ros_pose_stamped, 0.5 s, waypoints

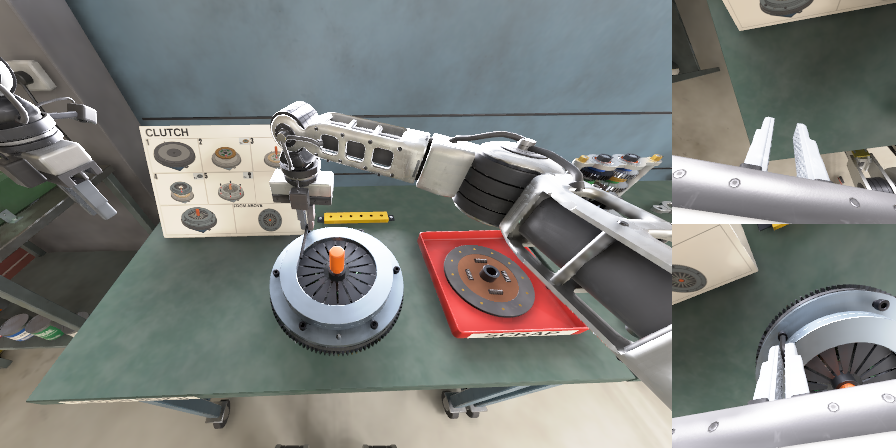R 471 64 146, -1 1 -100, -7 -100 -1, 5. L 419 419 233, 0 0 -100, -34 -94 1, 24. Base. Head 0 45. Camera 121 0 494, 71 0 -71, 0 -100 0
right_pose: {position: {x: 0.4713, y: 0.0637, z: 0.1461}, orientation: {x: -0.999, y: 0.036, z: 0.003, w: 0.004}}
right_gripper: {position: 0.0052}
left_pose: {position: {x: 0.4192, y: 0.4192, z: 0.2329}, orientation: {x: 0.985, y: -0.175, z: -0.002, w: 0.003}}
left_gripper: {position: 0.0237}
base: {forward: 0.0000, left: 0.0000, turn_left: 0.000}
head: {pan: 0.001, tilt: 0.786}

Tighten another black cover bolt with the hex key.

right_pose: {position: {x: 0.4712, y: 0.0637, z: 0.1480}, orientation: {x: -1.000, y: 0.001, z: 0.003, w: 0.004}}
right_gripper: {position: 0.0000}
left_pose: {position: {x: 0.4193, y: 0.4192, z: 0.2325}, orientation: {x: 0.985, y: -0.175, z: -0.002, w: 0.003}}
base: {forward: -0.0002, left: 0.0002, turn_left: 0.000}
